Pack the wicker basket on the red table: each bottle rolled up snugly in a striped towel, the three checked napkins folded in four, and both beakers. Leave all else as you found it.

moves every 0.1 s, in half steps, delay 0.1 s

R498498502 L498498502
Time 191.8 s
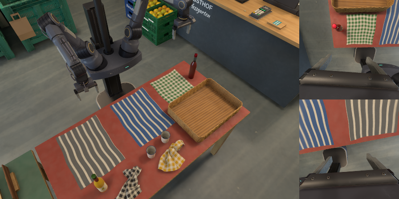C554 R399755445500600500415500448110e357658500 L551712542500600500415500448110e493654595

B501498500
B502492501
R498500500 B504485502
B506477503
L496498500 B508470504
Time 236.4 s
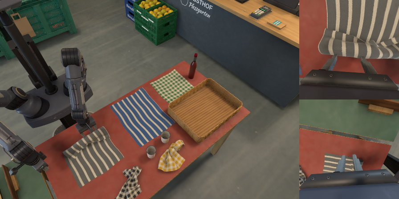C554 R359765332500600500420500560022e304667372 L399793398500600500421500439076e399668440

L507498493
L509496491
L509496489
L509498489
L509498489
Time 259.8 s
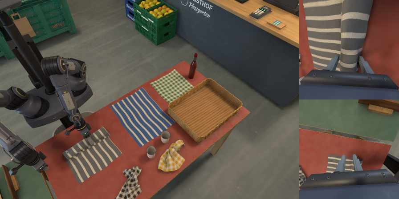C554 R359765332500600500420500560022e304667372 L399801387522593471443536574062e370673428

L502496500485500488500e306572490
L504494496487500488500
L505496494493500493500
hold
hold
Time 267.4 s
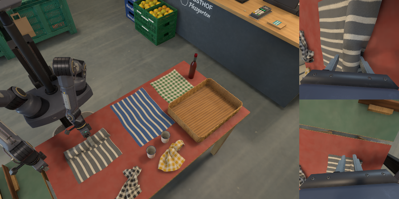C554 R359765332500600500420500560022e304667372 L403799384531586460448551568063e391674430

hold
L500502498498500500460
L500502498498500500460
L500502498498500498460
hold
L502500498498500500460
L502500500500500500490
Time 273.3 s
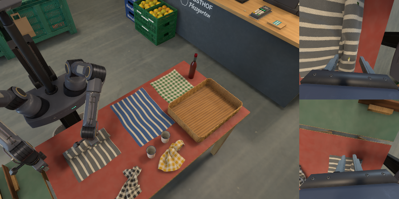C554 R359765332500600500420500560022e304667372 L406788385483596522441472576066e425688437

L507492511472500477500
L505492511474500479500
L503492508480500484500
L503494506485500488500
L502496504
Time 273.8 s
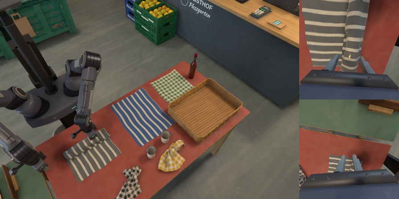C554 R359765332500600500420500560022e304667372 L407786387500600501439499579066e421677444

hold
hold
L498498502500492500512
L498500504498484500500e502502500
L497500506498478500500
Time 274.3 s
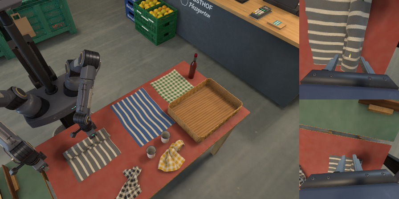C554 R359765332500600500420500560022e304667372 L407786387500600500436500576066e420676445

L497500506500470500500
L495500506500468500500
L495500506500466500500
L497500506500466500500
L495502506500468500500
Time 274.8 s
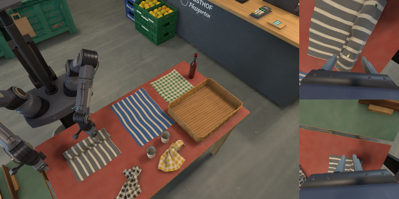C554 R359765332500600500420500560022e304667372 L406787388500600500415500552078e418675444

L495502506500466500500
L497500506500466500500
L497500506500466500500
L497500508500466500500
L495500508500468500500
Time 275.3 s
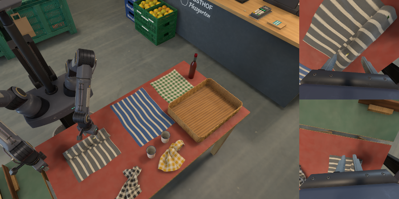C554 R359765332500600500420500560022e304667372 L405787389500600500402500522078e414673444

L495500506498468500500
L497500506498468500500
L497500506500468500500
L497500506500466500500
L495502506500466500500
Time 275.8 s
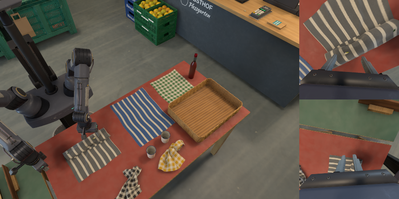C554 R359765332500600500420500560022e304667372 L405788391500600500400500490078e411671443

L495500506500468500500
L497500506500468500500
L497500506500466500500
L495502508500466502500
L497502506498468500500
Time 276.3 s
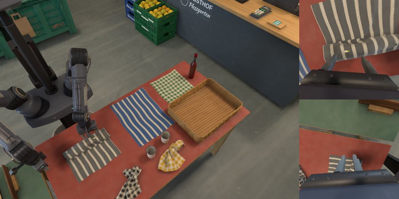C554 R359765332500600500420500560022e304667372 L404788392500600500409500459078e407670442

L497500506498468500500
L497504506500470500500
L498510504500476500500
L498514504500486500500
L498514504
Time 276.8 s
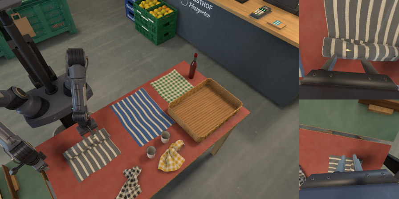C554 R359765332500600500420500560022e304667372 L403791392500600500421500439078e405670440

hold
hold
hold
L502500500
L502502498
L504504496
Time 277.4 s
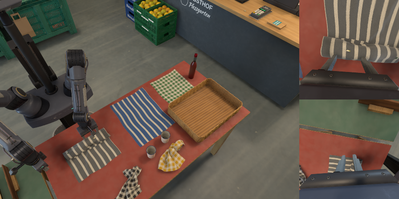C554 R359765332500600500420500560022e304667372 L403792392500600500421500439078e405671439

L507504493
L509504491
L509504489
L509504489
L509502489
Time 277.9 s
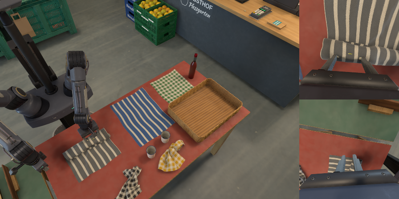C554 R359765332500600500420500560022e304667372 L405792389500600500421500438078e406672438

L509502491
L509504491
L509504489
L509504489
L509504489
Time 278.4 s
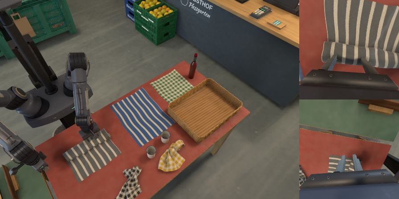C554 R359765332500600500420500560022e304667372 L408792386500600500421500438078e407674437

L509502491
L509502491
L509504491
L507502491
L509502491
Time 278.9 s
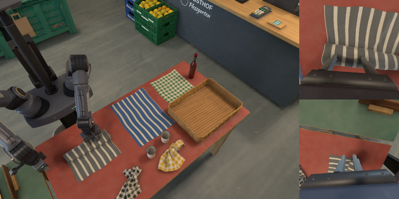C554 R359765332500600500420500560022e304667372 L410793383500600500421500439078e408676435

L509502493
L507502495
L502502496
hold
hold
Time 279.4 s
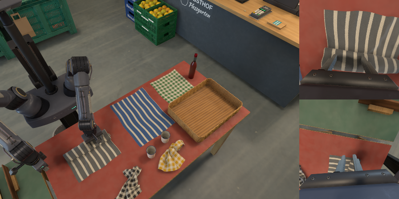C554 R359765332500600500420500560022e304667372 L412793381500600500421500439078e409677434

hold
L500494502
L500490504
L495490509
L490494515
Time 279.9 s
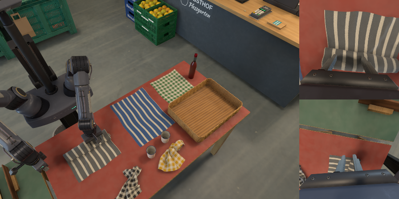C554 R359765332500600500420500560022e304667372 L411792382500600500421500439078e409676435

L492498513
L493500511
hold
hold
L500500502
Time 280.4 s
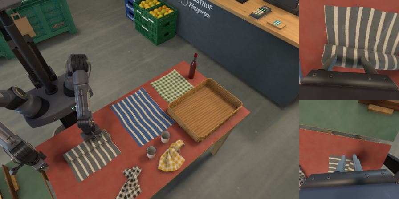C554 R359765332500600500420500560022e304667372 L410792384500600500421500439078e408675436

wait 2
L498500504
L495500508
L493498511
L490500513
L490500513
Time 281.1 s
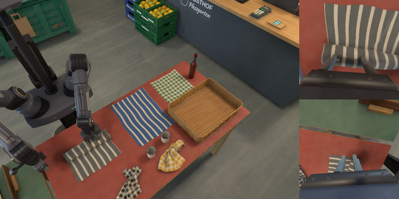C554 R359765332500600500420500560022e304667372 L409792385500600500421500439078e407674437

L490500513
L490500513
L492500513
L490500515
L490500515
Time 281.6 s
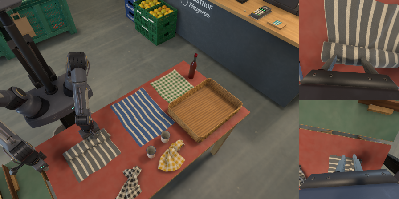C554 R359765332500600500420500560022e304667372 L406792389500600500421500439078e406672438

L490500513
L490502513
L490500513
L490500515
L490500515
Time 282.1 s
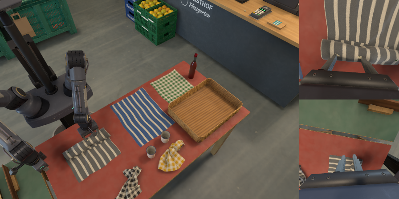C554 R359765332500600500420500560022e304667372 L404792392500600500421500439078e405671439

L490500515
L490500515
L490500513
L490500513
L490500513
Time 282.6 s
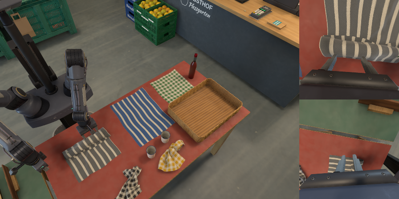C554 R359765332500600500420500560022e304667372 L401792395500600500421500439078e403669440

L490502513
L490502513
L490502513
L490502513
L490502515
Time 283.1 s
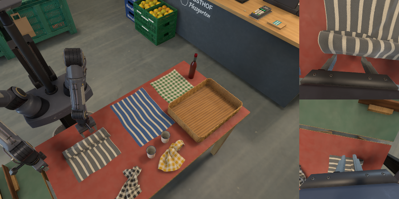C554 R359765332500600500420500560022e304667372 L399793398500600500421500439078e402668441

L490502513
L493504509
L495504509
hold
hold
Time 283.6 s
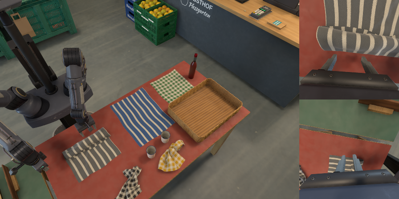C554 R359765332500600500420500560022e304667372 L397794400500600500421500439078e401668440

hold
L500492502500500500488
L498484504
L498474504
L498468504
L498468504500506498500
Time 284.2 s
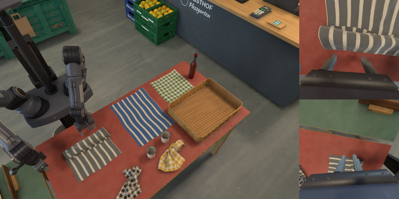C554 R359765332500600500420500560022e304667372 L397790401500600500421500439070e401665444

L498474502498514496500
L498486498499522492500
L500496496499528490500
L501500494499532490500
L503502494499532490500
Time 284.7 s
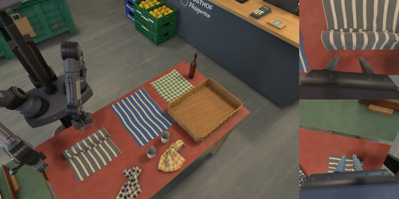C554 R359765332500600500420500560022e304667372 L397786400506600498411505454066e398663446

L501502494499532488500
L501500494497532488500
L501500494497532490500
L503500494499532490500
L503502494499532488500
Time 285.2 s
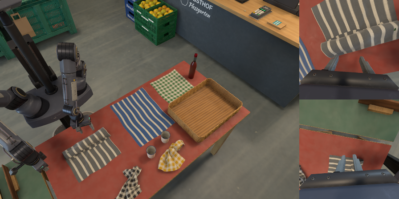C554 R359765332500600500420500560022e304667372 L397786398514599494403513480066e395663444

L501502494497532488500
L499500494497534490500
L501500494499534490500
L501502492499532488500
L501502492497532488500
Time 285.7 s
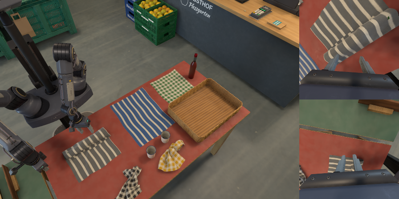C554 R359765332500600500420500560022e304667372 L397787395523597487404524514066e389663442

L499500492497532490500
L501500494499532490500
L501500494499532488500
L501500494497532488500
L499500492497532490500
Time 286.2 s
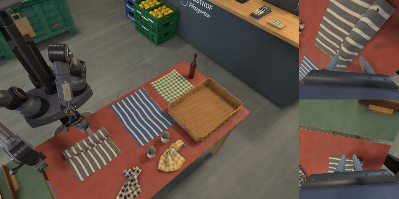C554 R359765332500600500420500560022e304667372 L398788393527594479414534539066e385663442

L499500492499532490500
L499500492499532490500
L499502492497532490500
L501504494497528490500e463506490
L501504494499524490500
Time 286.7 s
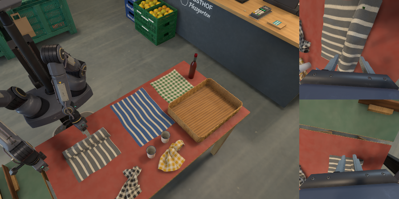C554 R359765332500600500420500560022e304667372 L397788390528591469434542562066e377663440

L503510492499516494500e500510486
L505516492498510498500e516514480
L507520493e521516478
L507522493e521518478
L507522493e523520478
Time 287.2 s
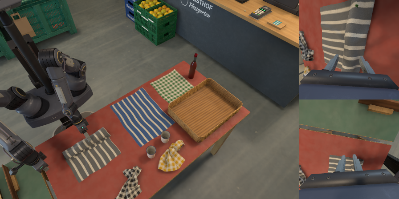C554 R359765332500600500420500560022e304667372 L399793388528589464445545570066e377667435

L507522493e525520479
L507520493e522520480
L507518493e518518484
L504514496e513514487
L504508498e509508491
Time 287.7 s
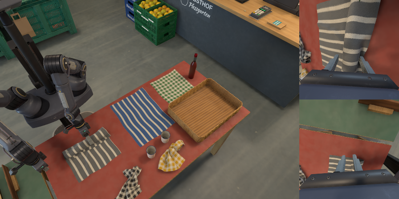C554 R359765332500600500420500560022e304667372 L400799385528589464445545570066e382672430

Le505504494
hold
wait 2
L502500502500500500460
L500500502500500500460
L500500502500500500460
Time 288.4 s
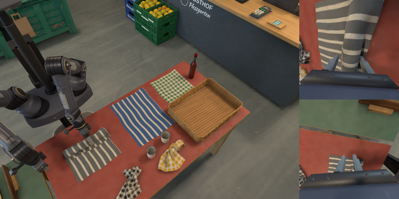C554 R359765332500600500420500560022e304667372 L401799385528589464445545570065e383672429

L500498502500500500460
L502498502500500500490
L502498502498500500490
L500498502498500500490
hold
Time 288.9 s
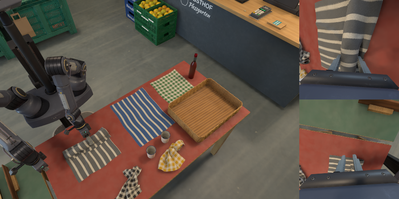C554 R359765332500600500420500560022e304667372 L401799385528589464445545570051e384672429

hold
hold
hold
L500494502
L497488506
L495486509500500498500
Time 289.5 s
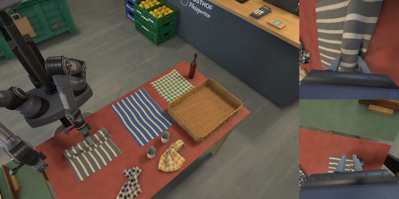C554 R359765332500600500420500560022e304667372 L401799385527589464445545570051e383672430

L490486515
L486490521
L483492522
L483494524
L485496524
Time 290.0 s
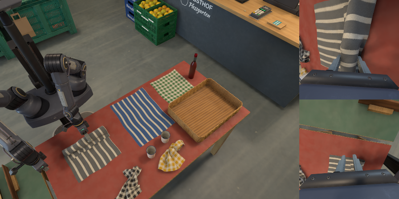C554 R359765332500600500420500560022e304667372 L397797389528589464446545571051e382670432

L483498524
L485498523
L488498519
L490496513
L493496509
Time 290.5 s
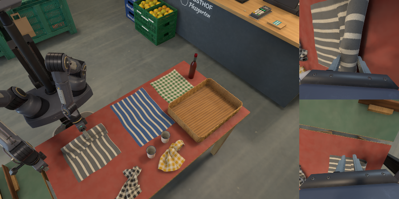C554 R359765332500600500420500560022e304667372 L394797394528589464446545571051e383669433

hold
hold
hold
L502498502504498502500
L504498502509498507500
L504496502511500507500
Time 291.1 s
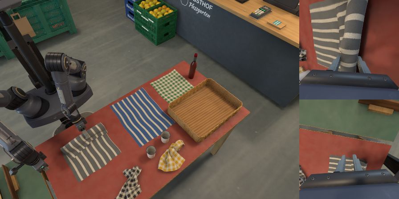C554 R359765332500600500420500560022e304667372 L393798395527591467444542571051e381669433

L502494498509500507500e473498503
L500494496509500507500
L502496496511500509500
L502498500517500514500
L504496500520500516500
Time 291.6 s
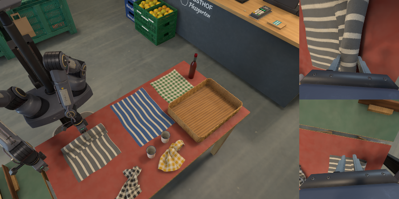C554 R359765332500600500420500560022e304667372 L394798394518596478441528575051e393669435

L504494498520502516500
L502494498520502516500
L502496498520500516500
L502496498520500516500
L502496498518500516500
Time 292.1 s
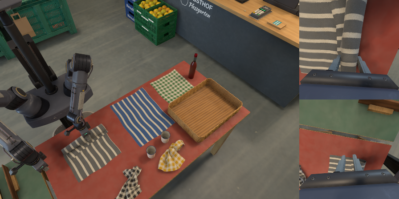C554 R359765332500600500420500560022e304667372 L395798393502600499438502579051e415678438

L502494498520500516500
L502496498520500516500
L502496496518500516500
L502496496520500516500
L502498498520500516500
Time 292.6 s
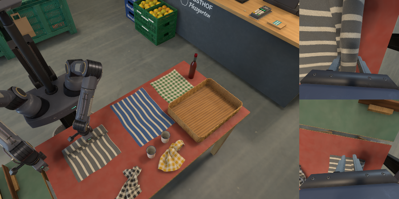C554 R359765332500600500420500560022e304667372 L396798392485597519440476576051e424689435

L502498496520500516500
L504498496520500516500
L504498498522500517500
L504498498522500517500
L502500498520500516500
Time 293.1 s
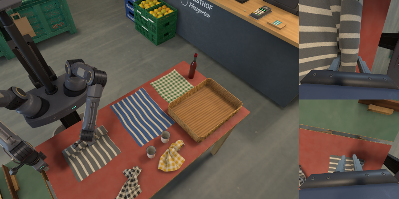C554 R359765332500600500420500560022e304667372 L397798390470587538446451569051e427701430

L502500498517500514500
L502500498513500510500
L502500500509500507500
hold
L500500502
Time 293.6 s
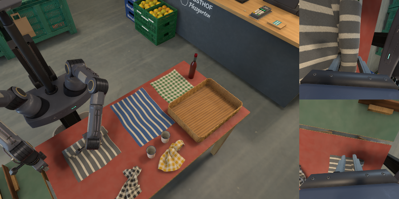C554 R359765332500600500420500560022e304667372 L397798390461578549452437561051e427709426

hold
hold
L500498500
L500496498
L503496494
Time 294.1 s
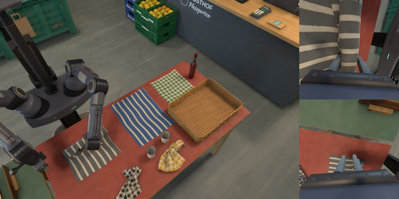C554 R359765332500600500420500560022e304667372 L398798389461578549452437561051e427709426

L505498492
L505500494
L504502496
hold
hold
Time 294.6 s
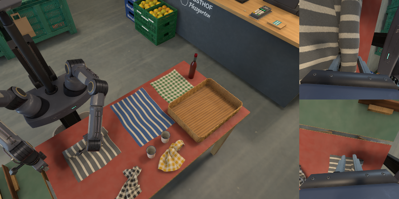C554 R359765332500600500420500560022e304667372 L399798388461578550452437561051e426710425

hold
L500502502500502500517
hold
L498500504
L497498506498500498500
L500494502494500495500
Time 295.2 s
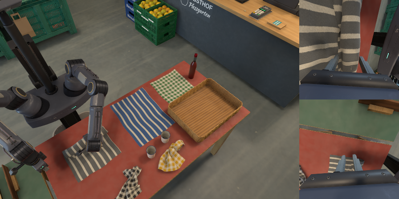C554 R359765332500600500420500560022e304667372 L398797388462578550452437561068e426710425

L502490496491500493500
L507488493483500488500
L507488493478500483500
L504494498474500481500
L500498504472500479500
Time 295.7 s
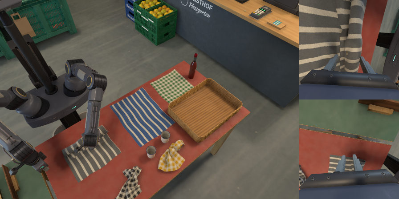C554 R359765332500600500420500560022e304667372 L400795386472589536445455570068e426699430

L497500506472500479500
L498500504472500479500
L498500504472500477500
L500502504472500477500
L500504502470502477500
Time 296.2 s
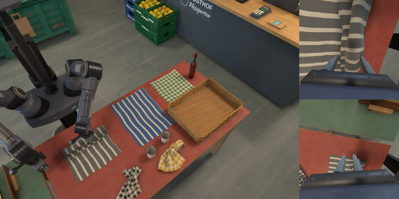C554 R359765332500600500420500560022e304667372 L399795387492599511439486578068e420684436

L502506502470500477500
L500504502470500479500
L500502502470500479500
L500502502470500477500
L498502502470500479500
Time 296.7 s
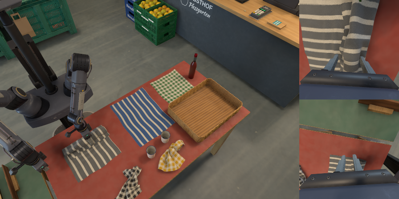C554 R359765332500600500420500560022e304667372 L399797388513598484440521577068e404673436

L498502500478500483500e398478480
L500500502485500488500
L495514511493500493500e380504472
L495516511493500493500e318526468
L500498500487500490500e287546480
